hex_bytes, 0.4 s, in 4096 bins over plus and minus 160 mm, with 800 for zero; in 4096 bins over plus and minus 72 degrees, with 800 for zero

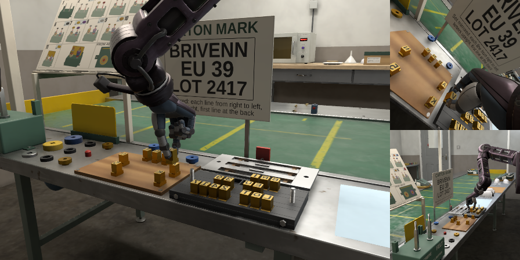R -45 177 550, 5 100 -7, 50 4 87, 5, tips 13 26 104, 13 50 105, 6 37 55, -8 34 50, -18 33 45. Base. Camera 242, 0 24 97, 100 1 0

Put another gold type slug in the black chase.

3FF9A685E85A736801FFF8008008008008008008008008007F480A7F57FC8077F3800800800
